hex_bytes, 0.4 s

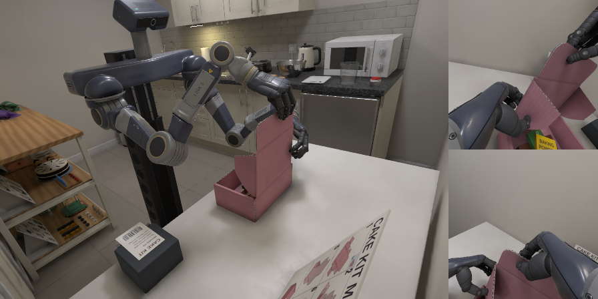R 152 249 702, 32 94 11, 81 -21 -54, 0, tips 17 40 124, 22 52 126, 6 50 125, -13 48 122, -27 48 109. L 163 396 750, -61 47 -64, -72 1 70, 27, tips 15 -32 122, 21 -71 125, 4 -76 125, -12 -78 121, -28 -80 110. Base. Camera 546, -5 45 89, 99 11 0

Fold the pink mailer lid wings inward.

800800800800800800FFF80080080080080080080080080080080080080080080083B7C686E800800800CE37EA88B83A80080C8008008347FD8008728017FF86B800800800800
